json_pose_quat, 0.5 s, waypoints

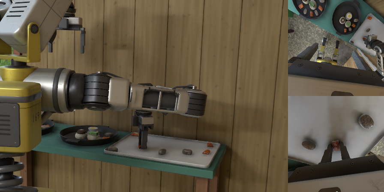R 406 -330 19, 0 0 -100, -93 -37 0, 25. L 402 -31 372, 0 0 -100, 0 -100 0, 110. Base. Camera -944 -415 422, 99 6 -16, 7 -100 3
{"right": {"position": [0.406, -0.330, 0.019], "rotation": [0.001, 0.827, -0.563, -0.002], "gripper": 0.025}, "left": {"position": [0.402, -0.031, 0.372], "rotation": [0.000, 1.000, 0.001, 0.000], "gripper": 0.110}, "base": [0.000, 0.000, 0.000]}

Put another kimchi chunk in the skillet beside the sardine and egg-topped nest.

{"right": {"position": [0.406, -0.330, 0.032], "rotation": [0.000, 0.827, -0.563, -0.001], "gripper": 0.022}}
